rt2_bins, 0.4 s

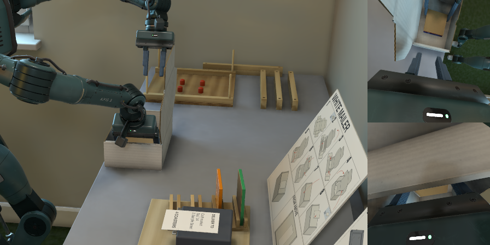R 503 -27 826, 0 48 -88, -100 0 -1, 94. L 517 166 982, 0 -41 -91, -100 0 0, 36. Base. Camera 779 -1554 1575, -9 91 -40, 99 11 2

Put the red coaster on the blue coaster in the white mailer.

0 128 128 129 128 128 128 11 128 128 128 128 128 128 170 128 128 128
